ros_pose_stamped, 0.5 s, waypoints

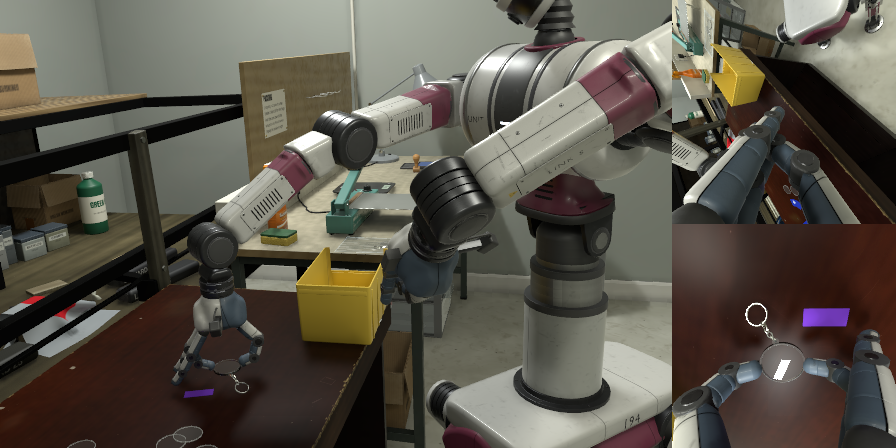R 706 -170 741, 0 0 -100, 95 -32 0, 42, tips 0 -32 129, 23 88 141, 0 28 130, -23 88 141. L 541 170 954, -17 -65 -74, 19 72 -67, 0, tips 0 -25 136, 23 -9 156, 0 -33 156, -23 -9 156. Camera 989 828 1292, -45 -85 -28, -88 48 -6
right_pose: {position: {x: 0.7064, y: -0.1701, z: 0.7413}, orientation: {x: 0.813, y: 0.583, z: 0.000, w: 0.001}}
right_gripper: {position: 0.0421}
right_thumb: {thumb_x: 0.0000, thumb_y: -0.0323, thumb_z: 0.1294}
right_index: {index_x: 0.0230, index_y: 0.0878, index_z: 0.1407}
right_middle: {middle_x: 0.0000, middle_y: 0.0275, middle_z: 0.1305}
right_ring: {ring_x: -0.0230, ring_y: 0.0877, ring_z: 0.1408}
left_pose: {position: {x: 0.5406, y: 0.1695, z: 0.9536}, orientation: {x: -0.122, y: -0.926, z: 0.355, w: 0.046}}
left_gripper: {position: 0.0000}
left_thumb: {thumb_x: 0.0000, thumb_y: -0.0253, thumb_z: 0.1355}
left_index: {index_x: 0.0230, index_y: -0.0088, index_z: 0.1559}
left_middle: {middle_x: 0.0000, middle_y: -0.0329, middle_z: 0.1558}
left_ring: {ring_x: -0.0230, ring_y: -0.0092, ring_z: 0.1556}

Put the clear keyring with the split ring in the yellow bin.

right_pose: {position: {x: 0.7059, y: -0.1695, z: 0.7685}, orientation: {x: 0.813, y: 0.583, z: -0.002, w: -0.001}}
right_gripper: {position: 0.0273}
right_thumb: {thumb_x: 0.0000, thumb_y: -0.0304, thumb_z: 0.1290}
right_index: {index_x: 0.0230, index_y: 0.0913, index_z: 0.1381}
right_middle: {middle_x: 0.0000, middle_y: 0.0240, middle_z: 0.1289}
right_ring: {ring_x: -0.0230, ring_y: 0.0916, ring_z: 0.1379}
left_pose: {position: {x: 0.5406, y: 0.1696, z: 0.9534}, orientation: {x: -0.122, y: -0.926, z: 0.355, w: 0.046}}
left_thumb: {thumb_x: 0.0000, thumb_y: -0.0313, thumb_z: 0.1300}
left_index: {index_x: 0.0230, index_y: -0.0095, index_z: 0.1559}
left_middle: {middle_x: 0.0000, middle_y: -0.0179, middle_z: 0.1543}
left_ring: {ring_x: -0.0230, ring_y: -0.0093, ring_z: 0.1556}
